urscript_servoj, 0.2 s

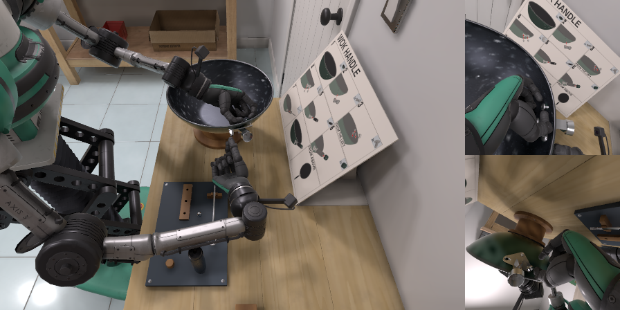R joints 19 29 -7 73 108 -93 97, 463 -164 117, 8 90 43, -16 44 -89, 8, tips 15 30 124, 16 63 125, 6 44 75, -10 40 66, -21 39 59. L joints 37 17 -57 100 5 -51 124, 524 -124 139, 26 -87 -42, -88 -39 26, 11, tips 17 -29 106, 18 -65 108, 6 -43 74, -10 -40 66, -22 -39 59. Torso joints 304. Base. Camera 341 -603 646, 17 60 -78, 96 -29 -1
servoj([0.3239, 0.4997, -0.1198, 1.2777, 1.8880, -1.6270, 1.6870]) # right
rq_move(234) # right
set_thumb([0.015, 0.030, 0.124]) # right
set_index([0.016, 0.063, 0.125]) # right
set_middle([0.006, 0.044, 0.075]) # right
set_ring([-0.010, 0.040, 0.066]) # right
set_little([-0.021, 0.039, 0.059]) # right
servoj([0.6375, 0.2903, -0.9973, 1.7489, 0.0851, -0.8924, 2.1570]) # left
rq_move(226) # left
set_thumb([0.017, -0.029, 0.106]) # left
set_index([0.018, -0.065, 0.108]) # left
set_middle([0.006, -0.043, 0.074]) # left
set_ring([-0.010, -0.040, 0.066]) # left
set_little([-0.022, -0.039, 0.059]) # left
set_torso([0.304])
set_base([0.000, 0.000, 0.0000])

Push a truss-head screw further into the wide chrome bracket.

set_thumb([0.015, 0.031, 0.124]) # right
set_index([0.015, 0.063, 0.125]) # right
servoj([0.6380, 0.2870, -0.9978, 1.7430, 0.0837, -0.8899, 2.1570]) # left
set_index([0.018, -0.064, 0.108]) # left
set_middle([0.007, -0.043, 0.074]) # left
set_ring([-0.010, -0.040, 0.067]) # left
set_little([-0.021, -0.039, 0.059]) # left
